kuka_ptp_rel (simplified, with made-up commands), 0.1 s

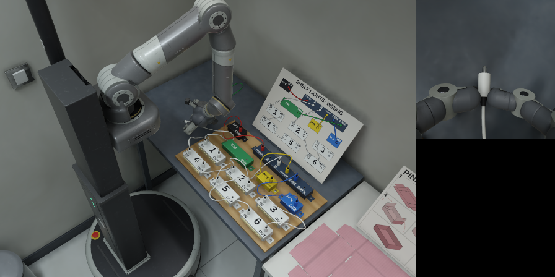R joints 17 54 -4 127 -109 -46 85, 364 35 876, -16 59 -79, 89 43 14, 6, tips 0 -18 158, 30 97 175, 0 12 160, -30 97 175. Torso joints 906. Base. Camera -321 -952 2187, 40 50 -76, 78 -63 0

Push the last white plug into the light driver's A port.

PTP_REL {A1 0.18, A2 -2.11, A3 -0.12, A4 1.15, A5 -0.44, A6 -0.34, A7 -1.67}
GRIP(0.0)
SET_index({index_x 0.0, index_y -1.1, index_z -0.4})
SET_ring({ring_x 0.0, ring_y -1.0, ring_z 0.3})
